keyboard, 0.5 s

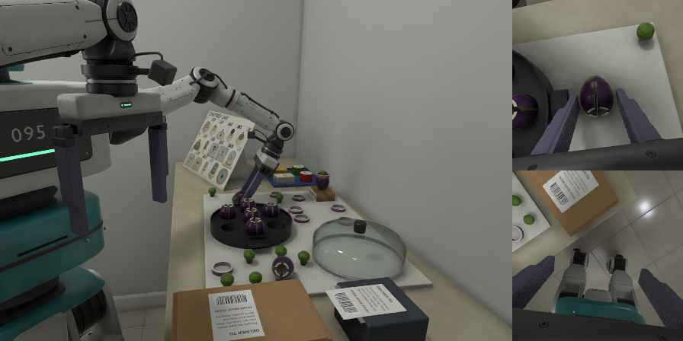R -191 197 467, 0 100 0, -52 0 -85, 128. L -32 410 1091, -48 87 -7, -15 0 99, 56. Base. Camera 455, 1 28 96, 100 -2 0

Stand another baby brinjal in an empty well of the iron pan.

L> f3 x8
